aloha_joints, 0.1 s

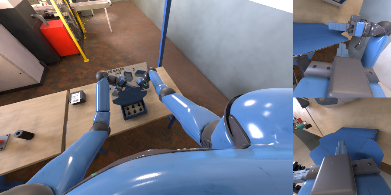R joints 3 48 33 44 -93 -5, 648 -90 170, -14 70 -70, -7 -71 -70, 0. L joints -12 34 80 44 -97 27, 612 -54 284, 3 -70 -71, 4 -71 70, 0. Torso joints 767. Base. Head -17 56. Camera 97 -21 881, 53 -16 -83, -29 -96 0
[-0.210, 0.589, 1.392, 0.760, -1.696, 0.469, 0.00, 0.051, 0.835, 0.571, 0.768, -1.629, -0.083, 0.00, 0.767, 0.000, 0.000, 0.000, -0.299, 0.978]

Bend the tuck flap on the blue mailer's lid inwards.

[-0.208, 0.577, 1.393, 0.758, -1.683, 0.460, 0.00, 0.051, 0.778, 0.681, 0.769, -1.666, -0.052, 0.00, 0.767, 0.000, 0.000, 0.000, -0.296, 0.978]
